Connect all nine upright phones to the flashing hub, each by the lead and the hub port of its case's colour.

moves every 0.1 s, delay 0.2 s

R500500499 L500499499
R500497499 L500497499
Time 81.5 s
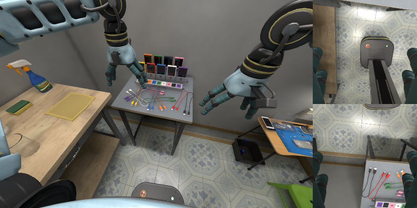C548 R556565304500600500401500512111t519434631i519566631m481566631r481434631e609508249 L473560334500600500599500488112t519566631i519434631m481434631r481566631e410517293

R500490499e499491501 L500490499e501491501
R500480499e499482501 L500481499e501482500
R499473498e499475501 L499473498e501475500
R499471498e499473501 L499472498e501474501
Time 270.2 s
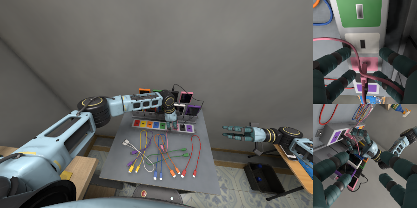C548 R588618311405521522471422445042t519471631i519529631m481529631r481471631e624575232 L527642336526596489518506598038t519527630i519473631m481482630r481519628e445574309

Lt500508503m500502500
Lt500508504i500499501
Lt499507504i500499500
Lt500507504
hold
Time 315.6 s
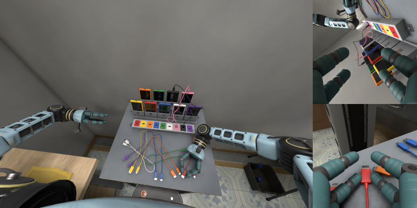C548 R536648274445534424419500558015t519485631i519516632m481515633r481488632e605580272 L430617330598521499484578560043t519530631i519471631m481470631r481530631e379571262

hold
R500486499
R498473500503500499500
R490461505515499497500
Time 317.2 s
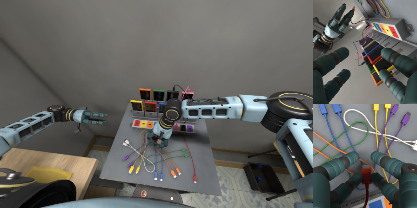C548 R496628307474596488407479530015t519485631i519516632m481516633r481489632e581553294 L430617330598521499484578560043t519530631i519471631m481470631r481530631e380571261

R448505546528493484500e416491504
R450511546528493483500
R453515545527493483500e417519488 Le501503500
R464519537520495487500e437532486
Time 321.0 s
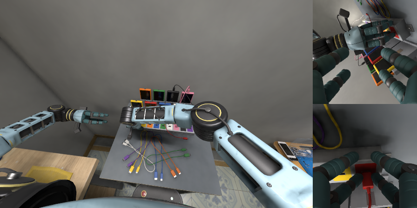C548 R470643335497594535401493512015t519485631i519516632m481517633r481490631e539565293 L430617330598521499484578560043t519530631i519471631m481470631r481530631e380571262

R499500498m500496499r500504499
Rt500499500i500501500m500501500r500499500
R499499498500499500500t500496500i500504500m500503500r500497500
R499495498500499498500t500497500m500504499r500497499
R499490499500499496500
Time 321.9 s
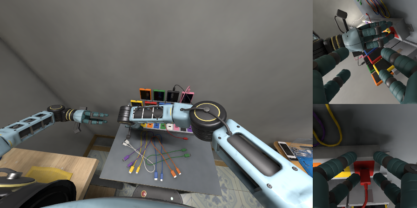C548 R469640335501594535401497512022t519482631i519520632m481521632r481485631e537564292 L430617330598521499484578560043t519530631i519471631m481470631r481530631e380571261

hold
hold
R503499499r500501500
R504499500501500500500
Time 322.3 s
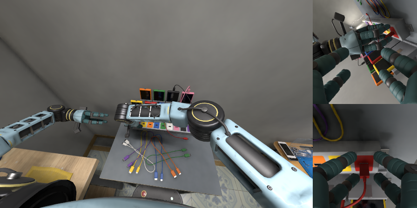C548 R469639335504594534401500511022t519482631i519520632m481521632r481484631e536563291 L430617330598521499484578560043t519530631i519471631m481470631r481530631e380571261

hold
R503499499i500499500r500496500
Rm500499499r500496500
Rm500498499
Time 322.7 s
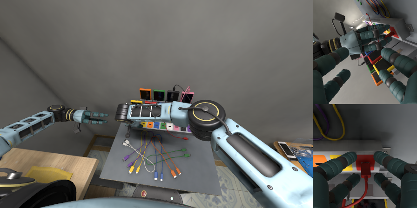C548 R470639336504594535401500511022t519482631i519520632m481521632r481485631e537563292 L430617330598521499484578560043t519530631i519471631m481470631r481530631e380571261

R501499499
Rm500498500
Rt500503500i500496499m500483496r500517495
Rm500479493r500520493
Ri500497500m500481493
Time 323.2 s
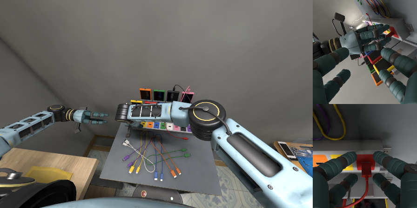C548 R470639336504594535401500511020t519482631i519518631m481517631r481483631e537563292 L430617330598521499484578560043t519530631i519471631m481470631r481530631e380571261

Rm500478488r500519491
Rm500479488r500521488
Rr500521487
hold
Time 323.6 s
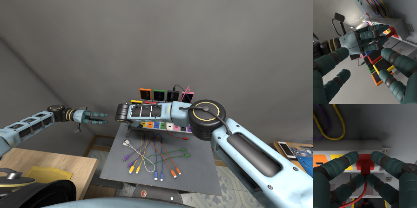C548 R470639336504594535401500511015t519484631i519516631m481509629r481493628e537563292 L430617330598521499484578560043t519530631i519471631m481470631r481530631e380571261

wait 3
R501501499
R501503500
R501505501499500499500
R501507501
R501509501
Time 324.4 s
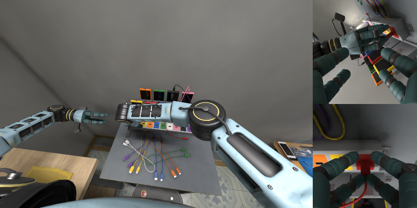C548 R470639336504593535401500511015t519484631i519516631m481509629r481493628e536563292 L430617330598521499484578560043t519530631i519471631m481470631r481530631e380571262

R501509501
R502510500
R502510500
hold
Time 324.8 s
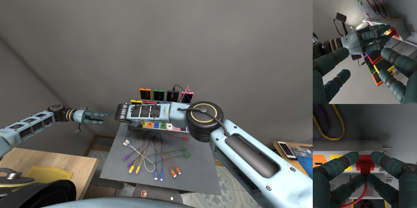C548 R469639337504593536401500511015t519484631i519516631m481509629r481493628e535564292 L430617330598521499484578560043t519530631i519471631m481470631r481530631e380572263

hold
R500505499499500500500t500497500i500503500m500509503r500490503
R500501498m500513503r500485504
R500500498m500515504r500483505
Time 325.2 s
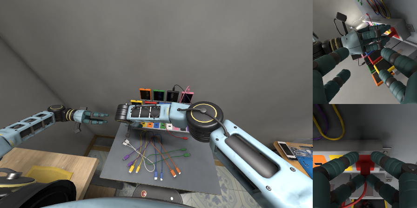C548 R469639337504593536401500511015t519484631i519516631m481508628r481492628e535564292 L430617330598521499484578560043t519530631i519471631m481470631r481530631e380572263

R500500498m500517504r500483505
Rm500506502r500494502
R501496495m500499500r500502500
R500493484m500495499r500505499
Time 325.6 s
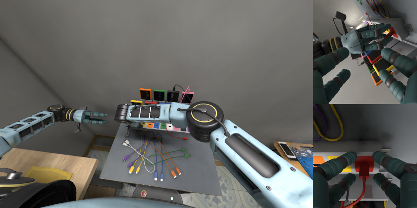C548 R469640336504593535401500511020t519482631i519518631m481523632r481476633e536564291 L430617329598521499484578560043t519530631i519471631m481470631r481530631e380571261

R501488474501498502500r500505499
R512482471502493510500
R529476475503488519500r500502499
R550476481504485524500
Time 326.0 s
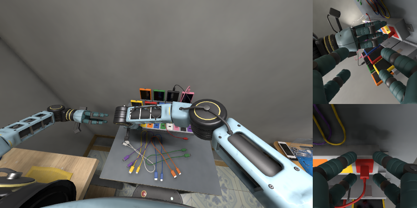C548 R470636330501593536400497509020t519482631i519518631m481519631r481481632e541561293 L430617330598521499484578560043t519530631i519471631m481470631r481530631e380571261

R565480486504485525500
R573485489503487522500
R575488490503488520500
R575489490503489518500
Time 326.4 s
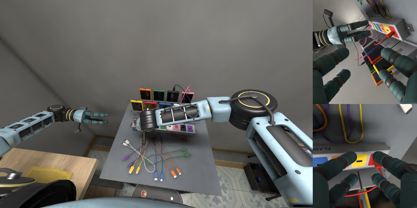C548 R487630325470587539405471492021t519482631i519518631m481519631r481482631e576557295 L430617329598521499484578560043t519530631i519471631m481470631r481530631e380571261

R575490490503490517500e588490446
R576491489503491516500
R575491489504491515500
R569491489504492514500e551483436 Le500501501
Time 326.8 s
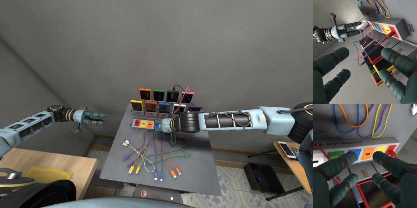C548 R512626322449578537414453479021t519482631i519518631m481519631r481482631e607555279 L430617330598521499484578560043t519530631i519471631m481470631r481530631e380572261

R563491491504493513500e540491439 Le500501502
R561492493504494513500e533510434
R564492493504494513500e528521428
R569492491504493514500
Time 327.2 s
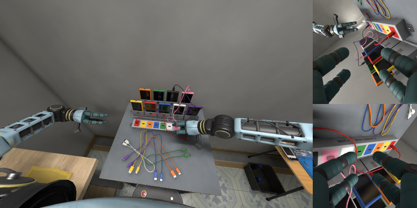C548 R533623319435568534424442470021t519482631i519519631m481519631r481482631e623552257 L430617330598521499484578560043t519530631i519471631m481470631r481530631e380571262

R573491488505492515500
R574490488506492517500
R575489487507492518500
R568489488507492517500
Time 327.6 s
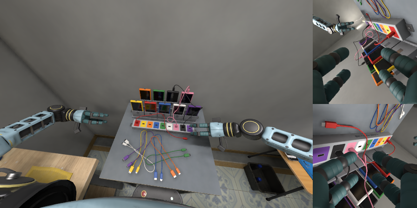C548 R556621315422555530437432462021t519482631i519519631m481518631r481482631e628558236 L429617330598521499484578560043t519530631i519471631m481470631r481530631e379571262

R553491491506494514500
R537494493504495511500e499506499
R528496494503496509500e499509500
R524497494503496508500e499513499
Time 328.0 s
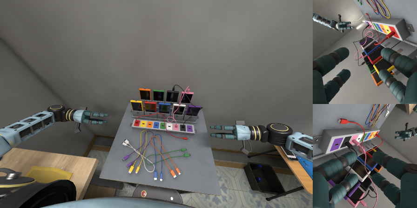C548 R575618312412539527453425453021t519481631i519519631m481518631r481482631e628558231 L430617330598521499484578560043t519530631i519471631m481470631r481530631e379571262

R523497494503496507500e497518496
R523498495502497507500e497520498
R524501497503497508500e496525504
R524504500503496510500e493530509
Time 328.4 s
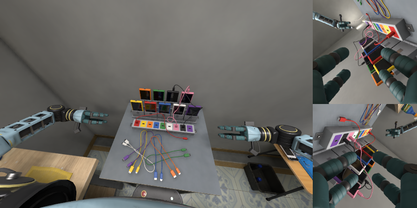C548 R582617310408530524462423449021t519481631i519519631m481518631r481482631e628563230 L430617330598521499484578560043t519530631i519471631m481470631r481530631e379571262

R518505502503497508500
hold
hold
hold
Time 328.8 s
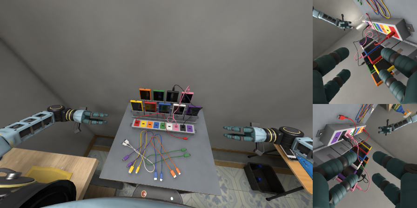C548 R589618311405521521471422445021t519481631i519519631m481518631r481482631e626571233 L429617330598521499484578560043t519530631i519471631m481470631r481530631e379571262

hold
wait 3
R499499499
hold
hold
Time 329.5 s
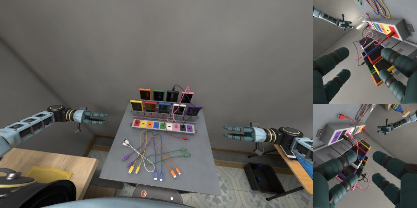C548 R589618311405521521471422445021t519481631i519519631m481518631r481482631e626571233 L430617330598521499484578560043t519530631i519471631m481470631r481530631e379571262

hold
L503499497494497501500t500495500i500505500m500505500r500495500
R500500499 L508498495487493501500t500493500i500506500m500507500r500493500e495491492
L519499495477488501500t500488497i500518496m500518495r500482495e494489489
L531500497470484501500t500496500i500504500m500505500r500495500e495492490
L545502499465482501500t500496500i500504500m500504500r500495500e496493490
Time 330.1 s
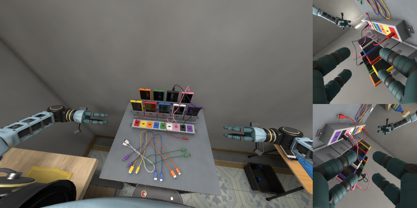C548 R589618311405521521471422445021t519481631i519519631m481518631r481482631e626571233 L431617329598522501481583552034t519525631i519475631m481475631r481525631e378569260

L556505499463480500500i500500502m500500502e498500492
L564507497463480499500t500495499i500509498m500509498r500491498e501510493
L568507496464480497500t500478490i500533483m500533483r500467483e504520493
L570508494466480496500t500493498i500511496m500511496r500489496e508529494
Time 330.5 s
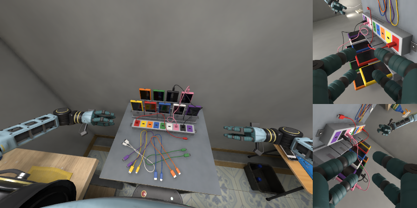C548 R589618311405521521471422445021t519481631i519519631m481518631r481482631e626571233 L446618329596525512473596511022t519519631i519481631m481481631r481518631e377568257

L570508493468480496500t500504502i500492503m500492503r500508503e511534497
L570509493470480495500e514533503
L570509493471480494500
L567508493473481493500i500495502
